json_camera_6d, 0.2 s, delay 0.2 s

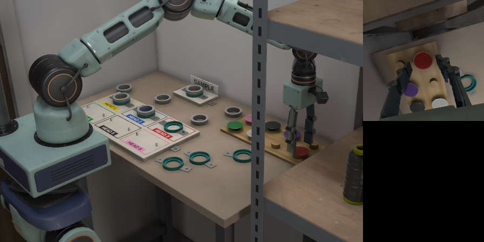R 330 56 1624, 5 88 46, -75 34 -56, 61. Base. Camera 876, -5 -88 -47
{"arm": {"position": [0.330, 0.056, 1.624], "rotation": [0.656, 0.321, -0.683, -0.753, 0.338, -0.565], "gripper": 0.061}, "base": [0.000, 0.000, 0.000]}

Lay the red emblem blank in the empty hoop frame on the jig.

{"arm": {"position": [0.331, 0.061, 1.626], "rotation": [0.657, 0.319, -0.683, -0.752, 0.342, -0.563], "gripper": 0.061}, "base": [0.000, 0.000, 0.000]}
